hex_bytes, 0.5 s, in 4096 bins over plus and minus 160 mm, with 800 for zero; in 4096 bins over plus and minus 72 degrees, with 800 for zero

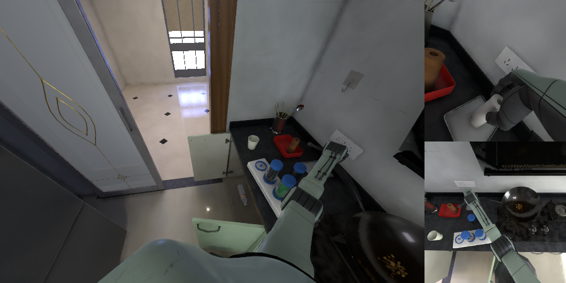R 669 665 533, 17 98 11, 81 -20 55, 35, tips 19 29 148, 30 82 150, 8 85 149, -13 49 72. Base. Camera 766, 0 69 72, 100 0 0

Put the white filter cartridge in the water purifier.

8387F36948367F77FFD278007E98048048148058048118057FF8177C6800800800
